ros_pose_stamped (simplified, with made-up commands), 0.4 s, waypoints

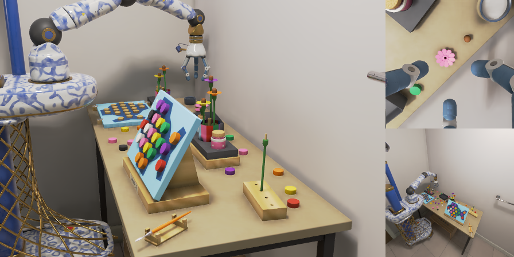R 665 128 151, -1 0 -100, 98 20 -1, 56, tips 0 -36 146, 31 18 146, -31 18 146. Base. Camera 99 -1751 535, 27 92 -30, 96 -28 -1
pose: {position: {x: 0.6646, y: 0.1284, z: 0.1509}, orientation: {x: -0.633, y: -0.774, z: 0.002, w: 0.004}}
gripper: {position: 0.0556}
thumb: {thumb_x: 0.0000, thumb_y: -0.0356, thumb_z: 0.1464}
index: {index_x: 0.0312, index_y: 0.0178, index_z: 0.1462}
middle: {middle_x: -0.0311, middle_y: 0.0179, middle_z: 0.1465}
base: {forward: 0.0000, left: 0.0000, turn_left: 0.000}

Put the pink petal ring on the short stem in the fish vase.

pose: {position: {x: 0.6774, y: 0.0987, z: 0.0807}, orientation: {x: -0.680, y: -0.733, z: 0.002, w: 0.005}}
gripper: {position: 0.0557}
thumb: {thumb_x: 0.0000, thumb_y: -0.0357, thumb_z: 0.1463}
index: {index_x: 0.0314, index_y: 0.0177, index_z: 0.1461}
middle: {middle_x: -0.0315, middle_y: 0.0178, middle_z: 0.1464}
base: {forward: 0.0000, left: 0.0003, turn_left: 0.000}
